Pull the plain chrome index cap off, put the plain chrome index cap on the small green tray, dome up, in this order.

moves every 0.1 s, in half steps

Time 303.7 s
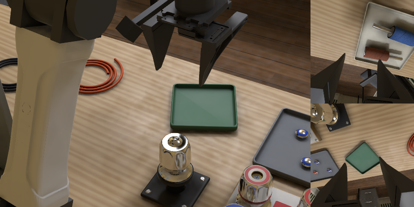C541 R501621406498600499419499558075 L381623491500600498418501557075

R500500500500500500488
R497492485498504500500
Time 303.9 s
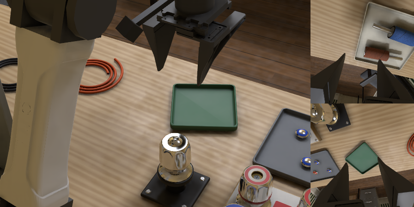C541 R501621406498600499419499558063 L381623491500600498418501557075

R495478462496512501484
R493464433496518499500
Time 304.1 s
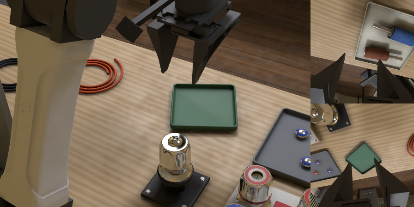C541 R501621405497600498419499559052 L381623491500600498418501557075

R496448404497522497488
R502446385502524492500
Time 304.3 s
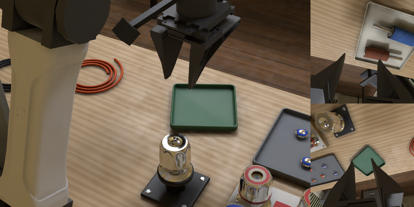C541 R501619400497600497422499562040 L381623491500600498418501557075

R508460379507522489489
R507484381505522489500
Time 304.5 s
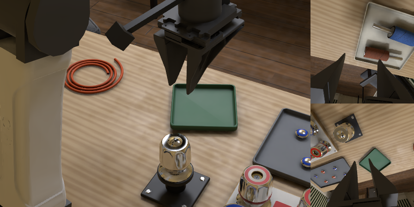C541 R501614389499600500427500569029 L381623491500600498418501557075

R506508388502520492500
R504520413501518494500
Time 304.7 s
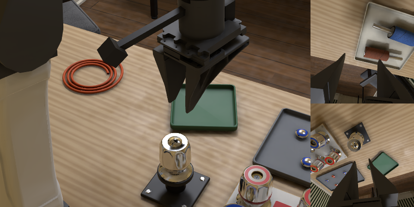C541 R501615380500600499432501573029 L381623491500600498418501557075

R503520435501514496500
R504514458501510496500
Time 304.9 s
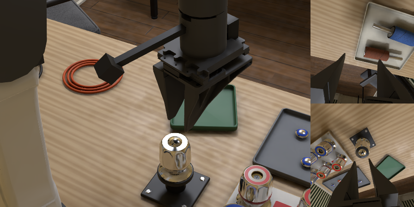C541 R500617375499600499435501576029 L381623491500600498418501557075

hold
hold
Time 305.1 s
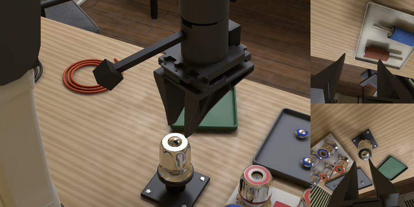C541 R500617374500600499437501577029 L381623491500600498418501557075

hold
R503502497
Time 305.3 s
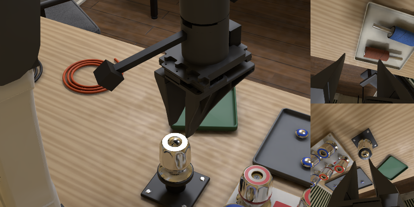C541 R501617374500600499437501577029 L381623491500600498418501557075

R499510506507500497500
R492522515510500500500
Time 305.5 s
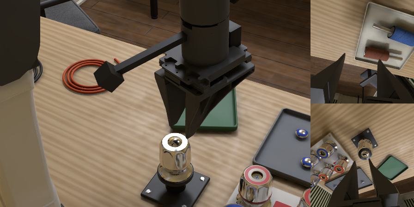C541 R501618374500600499437501577029 L381623491500600498418501557075

R492532517510500502500
R493536513509498504500
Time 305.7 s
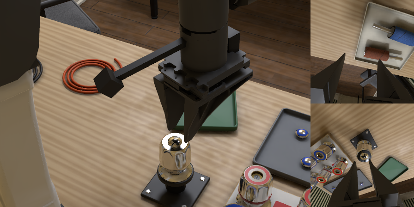C541 R500620375499600501436499577029 L381623491500600498418501557075

R494534507505500503500
R495530503503500503500
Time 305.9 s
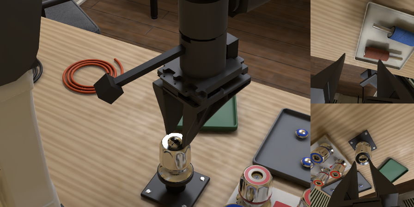C541 R499623375498600501437498577029 L381623491500600498418501557075

R495524503501500502500
hold
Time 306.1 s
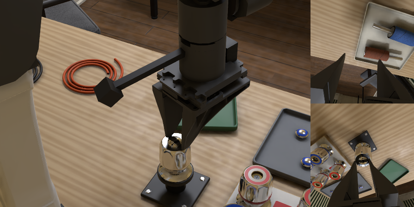C541 R499623375498600501436498577029 L381623491500600498418501557075

hold
R498514501501500502480
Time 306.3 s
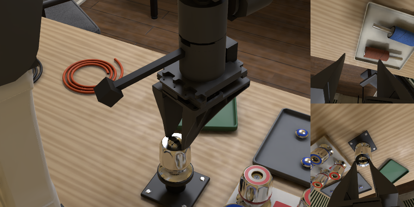C541 R499623375498600501437497577027 L381623491500600498418501557075

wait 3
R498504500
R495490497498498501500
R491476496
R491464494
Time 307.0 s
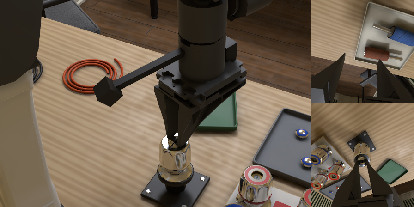C541 R499623375497600502436496577019 L381623491500600498418501557075

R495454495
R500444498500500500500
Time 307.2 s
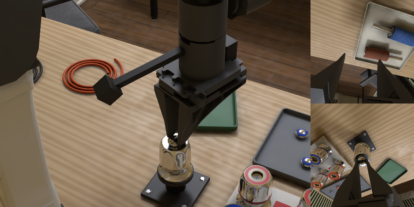C541 R499622375496600502436496577019 L381623491500600498418501557075

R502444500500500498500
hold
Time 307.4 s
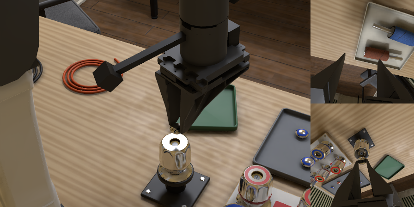C541 R500617376498600503436496577019 L381623491500600498418501557075

hold
R495488495
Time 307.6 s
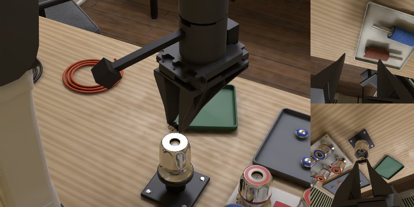C541 R499617375497600502437497577019 L381623491500600498418501557075

hold
hold
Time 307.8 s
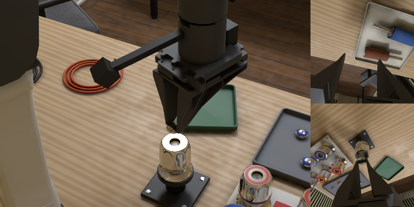C541 R498617375496600502437497577019 L381623491500600498418501557075

R506498520500498500500
R511504542498498501500
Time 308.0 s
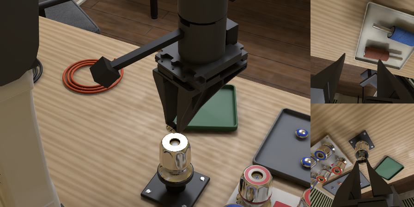C541 R499616375496600502436496577019 L381623491500600498418501557075

R520508571496494501500
R529516595496492501500
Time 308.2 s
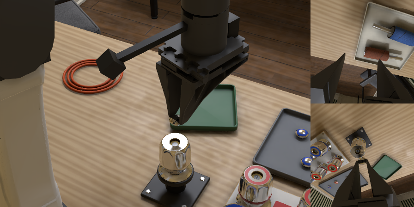C541 R499617379496600501435496576019 L381623491500600498418501557075

R535522613496490499500
R541530623499488496500
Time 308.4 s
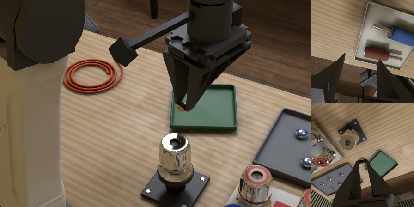C541 R503618389495600500432497573019 L381623491500600498418501557075

R546544628501488494500
R548560628504486493500
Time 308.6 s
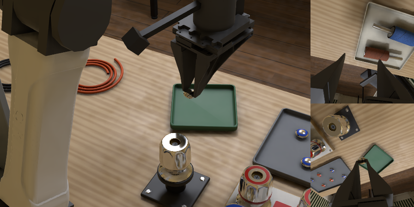C541 R505620396496600500429497571019 L381623491500600498418501557075

R550576621504484493500
R546586609504482493500
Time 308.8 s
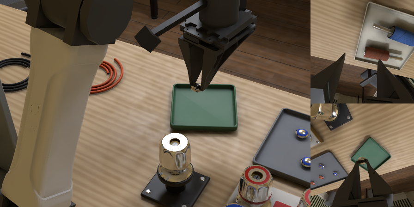C541 R509626407497600501426497567019 L381623491500600498418501557075

R540590592502482492500
R532586573501482494500
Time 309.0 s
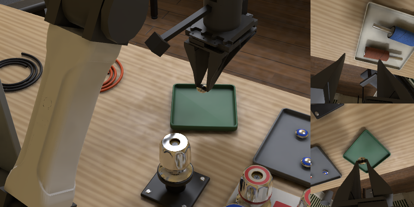C541 R511633414497600501424497564019 L381623491500600498418501557075

R523572553499484496500
R518556539
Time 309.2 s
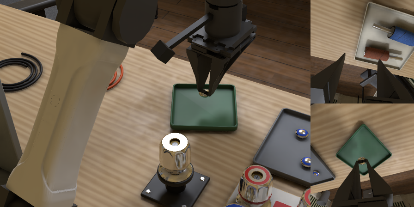C541 R512638417497600500422498562019 L381623491500600498418501557075

R513536526500490498500
hold
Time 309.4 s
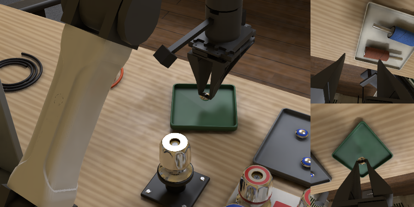C541 R512641418497600500421498561019 L381623491500600498418501557075

hold
hold
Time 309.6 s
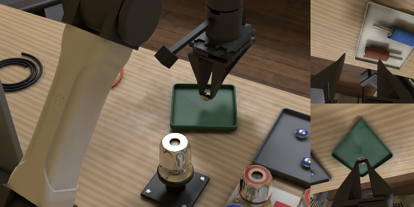C541 R513641419498600501420498560019 L381623491500600498418501557075

R503528507499496498500
R498548501496498499500
